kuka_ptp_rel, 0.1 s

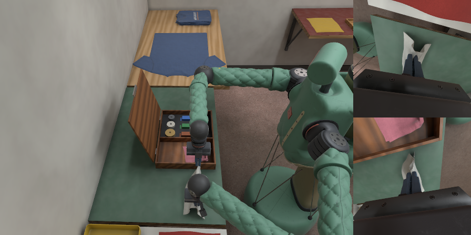R joints 92 7 -83 97 -88 88 0, 655 259 124, 0 16 -99, -100 0 0, 2. L joints 109 76 -106 115 -79 84 -52, 659 450 87, 1 -15 -99, 100 0 1, 2. Torso joints 501. Base. Camera 689 1014 1189, 6 -71 -70, -100 -5 -3

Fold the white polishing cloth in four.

R: PTP_REL {A1 0.05, A2 -0.30, A3 0.08, A4 -2.02, A5 0.11, A6 0.18, A7 -1.70}
R: GRIP(0.8)
L: PTP_REL {A1 2.32, A2 -1.38, A3 -2.05, A4 -2.10, A5 1.09, A6 0.19, A7 -0.92}
L: GRIP(0.0)
SET_torso({t1 -1.8})
SET_base({forward 0.1, left 0.0, turn_left -0.06})
